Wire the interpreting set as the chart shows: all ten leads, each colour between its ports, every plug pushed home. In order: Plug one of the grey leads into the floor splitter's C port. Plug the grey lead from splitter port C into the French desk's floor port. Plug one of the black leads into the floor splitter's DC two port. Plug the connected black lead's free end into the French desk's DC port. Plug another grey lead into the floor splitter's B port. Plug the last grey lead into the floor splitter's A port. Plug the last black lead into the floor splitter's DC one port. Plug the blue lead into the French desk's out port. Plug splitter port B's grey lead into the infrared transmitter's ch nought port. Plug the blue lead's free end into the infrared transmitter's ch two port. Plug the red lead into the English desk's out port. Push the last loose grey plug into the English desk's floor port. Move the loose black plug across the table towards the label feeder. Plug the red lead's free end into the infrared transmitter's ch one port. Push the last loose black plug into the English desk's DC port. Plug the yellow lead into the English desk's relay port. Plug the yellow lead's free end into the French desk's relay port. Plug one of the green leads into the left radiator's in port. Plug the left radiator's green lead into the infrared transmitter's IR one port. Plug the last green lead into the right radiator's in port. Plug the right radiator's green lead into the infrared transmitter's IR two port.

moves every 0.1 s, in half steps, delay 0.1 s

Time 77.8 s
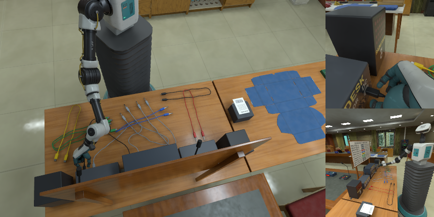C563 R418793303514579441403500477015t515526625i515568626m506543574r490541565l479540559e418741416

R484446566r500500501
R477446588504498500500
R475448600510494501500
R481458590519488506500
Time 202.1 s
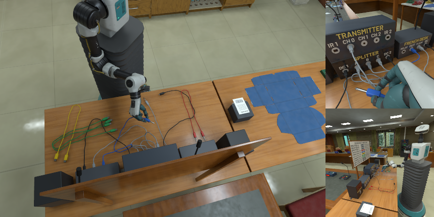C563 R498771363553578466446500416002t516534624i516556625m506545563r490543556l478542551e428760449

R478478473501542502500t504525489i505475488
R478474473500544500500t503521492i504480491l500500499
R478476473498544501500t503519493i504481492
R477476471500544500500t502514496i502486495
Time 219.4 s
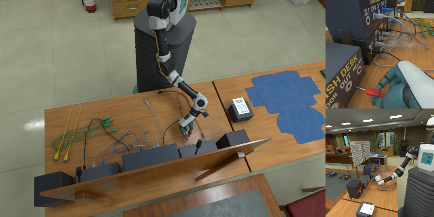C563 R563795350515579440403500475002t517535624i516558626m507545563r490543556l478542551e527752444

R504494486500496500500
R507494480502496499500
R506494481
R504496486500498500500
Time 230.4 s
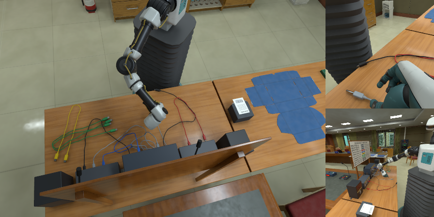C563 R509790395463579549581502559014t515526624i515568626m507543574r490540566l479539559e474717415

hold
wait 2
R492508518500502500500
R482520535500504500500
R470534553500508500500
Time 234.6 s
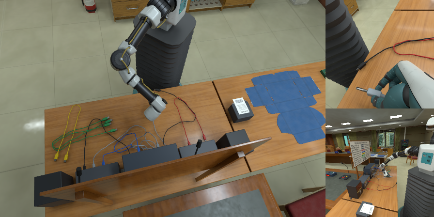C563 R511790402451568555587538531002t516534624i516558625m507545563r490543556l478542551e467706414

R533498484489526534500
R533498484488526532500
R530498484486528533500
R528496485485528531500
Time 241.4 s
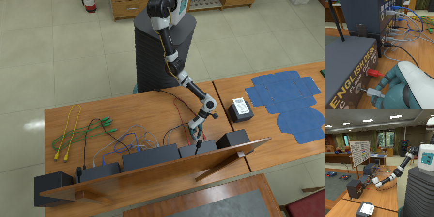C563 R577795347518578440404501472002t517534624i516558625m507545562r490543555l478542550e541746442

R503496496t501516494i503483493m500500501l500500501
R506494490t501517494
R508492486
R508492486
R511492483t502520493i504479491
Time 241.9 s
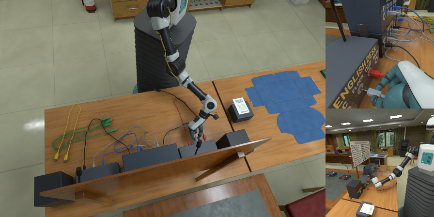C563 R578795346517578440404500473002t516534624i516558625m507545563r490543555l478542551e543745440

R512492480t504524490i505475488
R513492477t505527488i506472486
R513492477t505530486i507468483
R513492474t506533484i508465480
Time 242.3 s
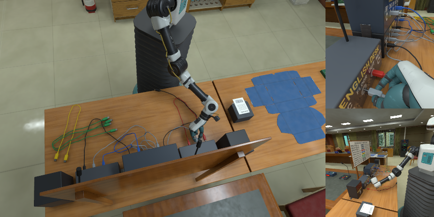C563 R578795343517579441404500473001t515536624i516558625m507545563r490543555l478542551e546742438

R512492473t506534482i508464479
Rt506534482
R510492485
hold
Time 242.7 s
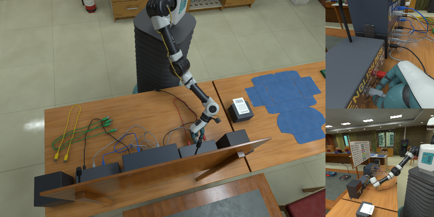C563 R579795340517579440404500473000t513536623i516559625m507545563r490543555l478542551e548739436

hold
R505494497
R501494502
R498496505
R496496509
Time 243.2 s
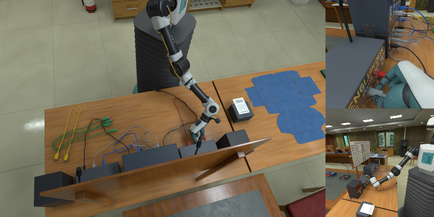C563 R579795341517578440404500473000t514536623i516558625m507545563r490543555l478542551e547741437

hold
R498496508500498500500t504531484i507466481
Rt504533483i507465480
Rt505534482i508464479
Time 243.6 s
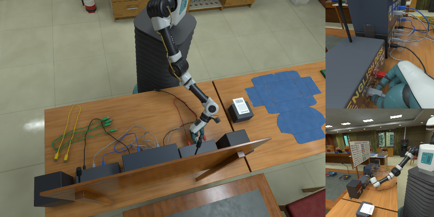C563 R579795341518578440404500472001t515536623i516558625m507545563r490543555l478542551e545742437

hold
Rt502518493i503480492
Rt499500500i501500500
Rt500498500i500502500
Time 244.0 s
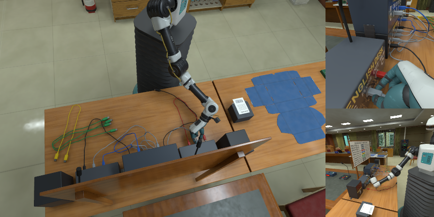C563 R579795341518578440404500472001t515536624i516559626m507545563r490543555l478542551e545742438

Rt500496500i500504500
Rt500492500i499508500m500500502r500499502l500499501
Rt500492500i499508499m500501504r500498506l501498505
Rt500495501i499505500m500499504r500499504l500499503
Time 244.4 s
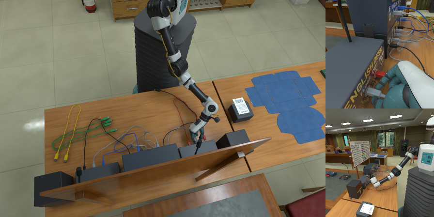C563 R579795342518578440404500472013t515528624i515567626m507545565r490542558l478541552e545742438

Ri500501500m499498507r500498504l501498506
Rr500499505
Rm499501504
Rm500500502r500501503l500500502
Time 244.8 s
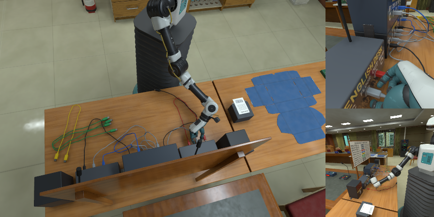C563 R579795341518578440404500472015t515526625i515568626m506543571r490540564l479539558e545742438

Rm500500502r500500502
Rm500500502
R498494505m500500502
R498478513
R494460526
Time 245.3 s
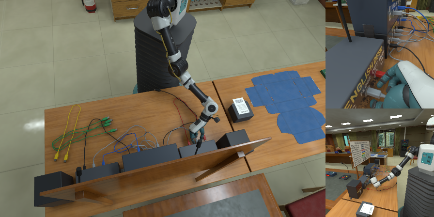C563 R579795342518578440404500472015t515526625i515568626m506543574r490540566l478539559e544743438

R488446550
R480444572
R474446594504496503500
R471450600507492505500
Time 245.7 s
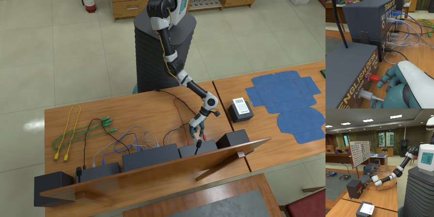C563 R576784354518579441404500471015t515526625i515568626m506543574r490540566l478539559e535750446

R471464589516484509500
R473476567525476512500
R478488544530472513500
R481494531531470515500
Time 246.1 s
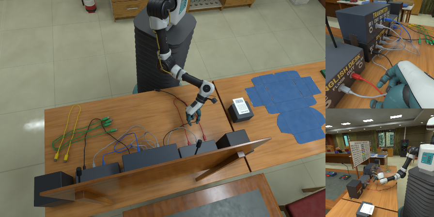C563 R570780368520587455409499458015t515526625i515568626m506543574r490540566l478539559e526755453

R484496525531472515500
R485498522528470514500
R486498521527470512500
R485500522527470512500
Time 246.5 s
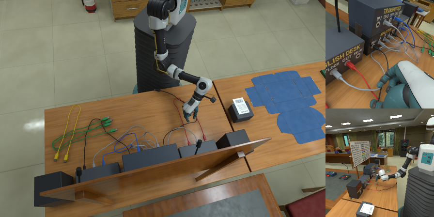C563 R567780373518595476419501441015t515526625i515568626m506543574r490540566l478539559e521755451

R485498522529470511500
R485498522529468511500
R486498521526466511500
R486500521525466509500
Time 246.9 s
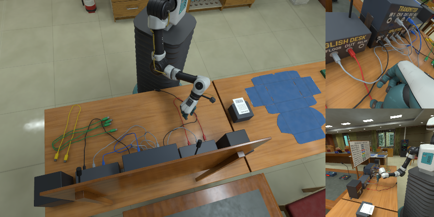C563 R565781377515599495431507428015t515526625i515568626m506543574r490540566l478539559e516755448

R487500523525466509500
R486500521525466509500
R487500523524464507500
R486500521523464505500
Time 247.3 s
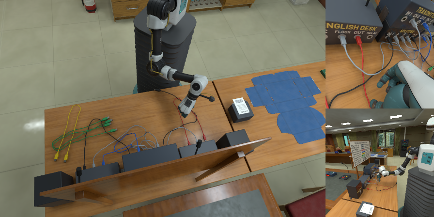C563 R561782382507598516450517415015t515526625i515568626m506543574r490540566l478539559e511753445

R487500523523464505500
R488500520523464505500
R489500522523462505500
R487500523523462504500
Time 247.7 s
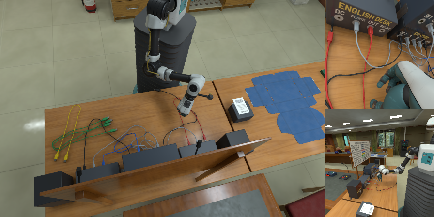C563 R559782386497595532471530409015t515526625i515568626m506543574r490540566l478539559e506752441

R487500523520462503500
R487502523520462503500
R490502524521462500500
R490500524521462500500
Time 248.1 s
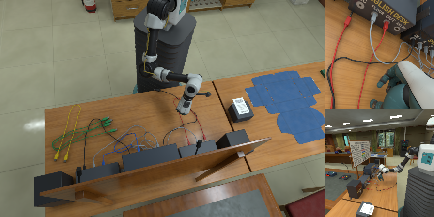C563 R556783390488590541490540409015t515526625i515568626m506543574r490540566l478539559e500749439

R489500522521462500500
R489502522521460500500
R490502524520460498500
R490502524519460497500
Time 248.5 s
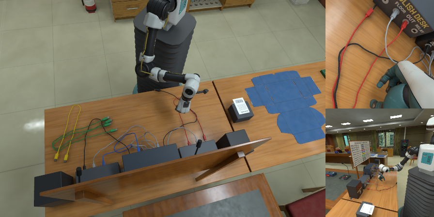C563 R553783394476584548513552416015t515526625i515568626m506543574r490540566l478539559e495747435

R488502525519462497500
R490500524519462497500
R490500524519460497500
R490500524518460495500
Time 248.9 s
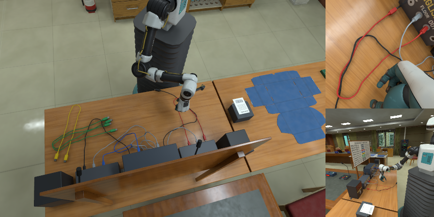C563 R550784399464578551537562431015t515526625i515568626m506543574r490540566l478539559e491744433

R488502525518460495500
R490500524517462493500
R491502525517460493500
R488500525517460493500
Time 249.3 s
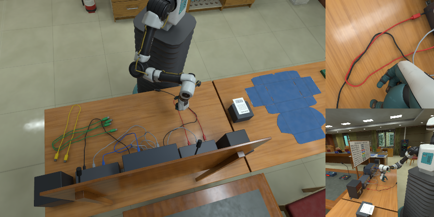C563 R548784403454574548555567450015t515526625i515568626m506543574r490540566l478539559e487741431

R489502526516460491500
R488500525516462491500
R488500525518462490500
R488500525518462490500
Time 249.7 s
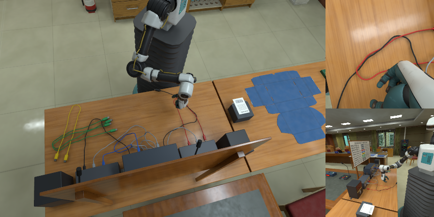C563 R545785407446572544567568470015t515526625i515568626m506543574r490540566l478539559e484739430

R489500526517460489500
R489500526517462489500
R488500525517462489500
R488500525516462487500
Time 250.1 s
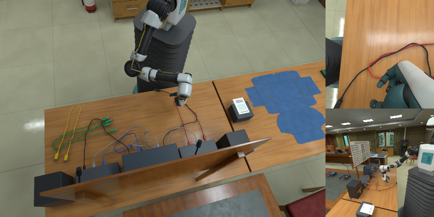C563 R543785412441572537576565496015t515526625i515568626m506543574r490540566l478539559e481738430

R488500525516462487500
R488500525517462486500
R488500525517462486500
R488500525516464484500
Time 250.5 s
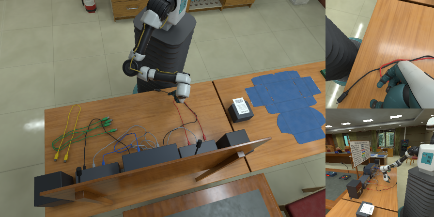C563 R540786416439573530579557523015t515526625i515568626m506543574r490540566l478539559e479736429

R488500525516464484500
R487498526518464483500
R487498526518464483500
R487498526518464483500
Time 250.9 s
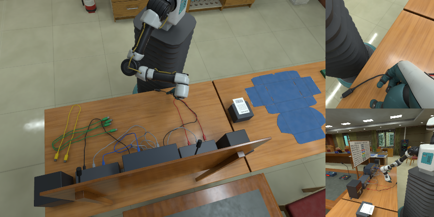C563 R537786420441577524576544547015t515526625i515568626m506543574r490540566l478539559e477734428

R486500524517464481500
R486500524519466481500
R486500524519466481500
R487500523519466481500
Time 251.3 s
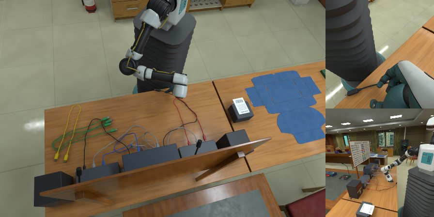C563 R535787424445582519567529568015t515526625i515568626m506543574r490540566l478539559e475732428

R487500523519466481500
R487498523519468481500
R486498521517470481500
R488498520515472482500
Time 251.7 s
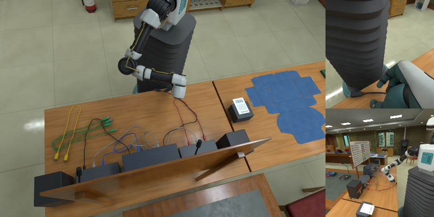C563 R532787428452586518553511584015t515526625i515568626m506543574r490540566l478539559e473731428

R491500516513476486500
R495498512510484492500
R497498506505492497500
hold
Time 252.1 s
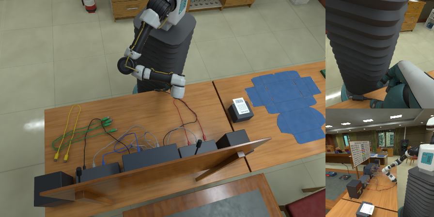C563 R530787431457588519541500591015t515526625i515568626m506543574r490540566l478539559e473732429

hold
R503498501500500500500
hold
R496506505
R482518510
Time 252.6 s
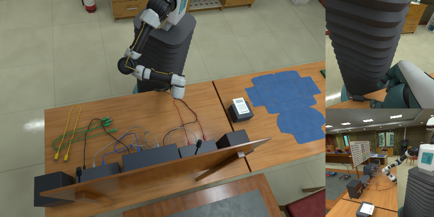C563 R530788431457588519541500591015t515526625i515568626m506543574r490540566l478539559e473732429

R466534516500498500500
R455548522
R455556522
R468554517
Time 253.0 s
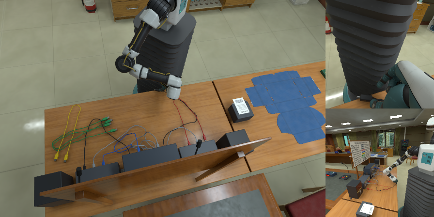C563 R523796434457588519540500592015t515526625i515568626m506543574r490540566l478539559e468732434

R484548509
R497538504
R503528501
hold
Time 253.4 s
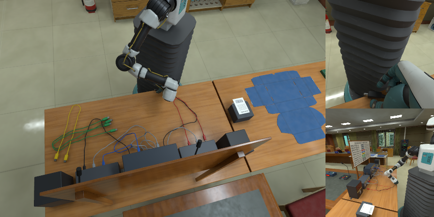C563 R520805435457588519540500592015t515526625i515568626m506543574r490540566l478539559e470738440

hold
R500498500
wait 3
Rt500499500
R502500499
Rt499498499
hold
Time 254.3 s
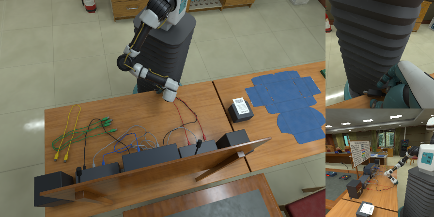C563 R520805435457588519540500592014t516527624i515568626m506543574r490540566l478539559e470739440

hold
R503498501
Rt499502501i500495500
hold
Rt500503501i500494500
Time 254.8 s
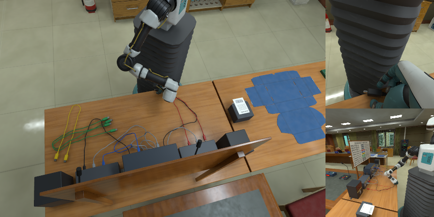C563 R520805435457588519540500592013t515526624i515566626m506543574r490540566l478539559e471739440

Rt499505500i500494500
Rt499506500i500494500
Rt499506500i500494500
Rt499506500i501493500
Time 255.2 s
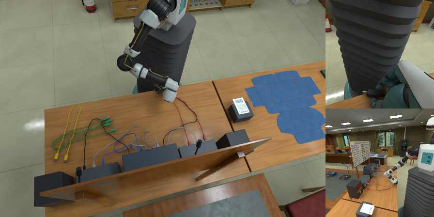C563 R521805435457588518540500592006t516530625i516559626m506543574r490540566l478539559e471739440

Rt499507499
Rt499506498i501495498
Rt500511497i502490496m500500498r500501498l501500498
Rt500515495i502486494m500500497r500500497
